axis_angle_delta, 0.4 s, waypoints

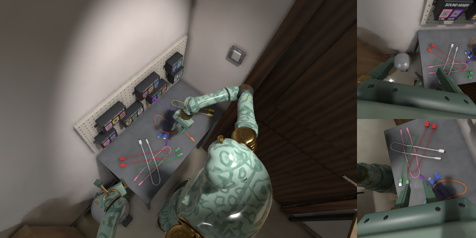R 374 -206 971, 6 49 -87, 99 -11 0, 33. L 425 254 1061, 47 -18 -87, -35 -94 0, 110. Base. Camera 166 261 2103, 19 -42 -89, -80 -59 11

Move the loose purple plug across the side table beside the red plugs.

right position: -3.8 2.7 -5.6; rotation: 0.00 0.00 1.00 31.9
left position: 0.0 0.0 0.0; rotation: 0.38 0.92 0.02 0.5
base: 0.0 0.0 0.0
